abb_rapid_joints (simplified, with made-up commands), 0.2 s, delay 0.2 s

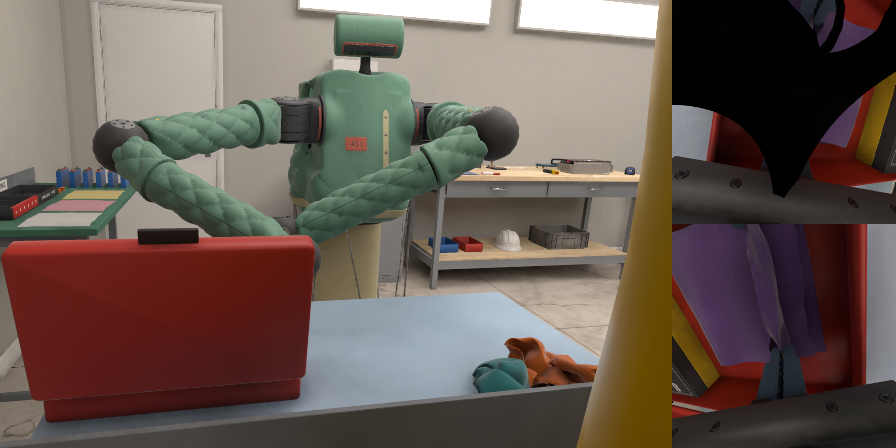R joints 83 53 -104 102 -115 85 55, 770 -385 40, 6 -34 -94, 2 94 -34, 2. L joints 92 -8 -118 91 -113 47 -65, 640 -382 39, 25 -34 -91, -1 -94 34, 3. Torso joints 755. Base. Camera 1623 -450 504, -95 23 -22, 22 97 4
T_ROB_R: MoveAbsJ [82.7,52.8,-104.4,101.8,-114.8,85.1,54.9], v10, fine, tool0;
T_ROB_R: g_MoveTo 2.4;
T_ROB_L: MoveAbsJ [92.2,-7.9,-117.5,91.1,-113.2,46.6,-65.2], v10, fine, tool0;
T_ROB_L: g_MoveTo 2.5;
Set_torso [755.3];
Set_base [0.0,0.0,0.0];

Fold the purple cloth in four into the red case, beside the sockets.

T_ROB_R: MoveAbsJ [82.6,52.3,-104.3,102.3,-115.3,85.1,55.5], v30, fine, tool0;
T_ROB_R: g_MoveTo 1.0;
T_ROB_L: MoveAbsJ [92.4,-7.3,-117.6,91.8,-113.3,46.6,-65.1], v30, fine, tool0;
T_ROB_L: g_MoveTo 0.7;
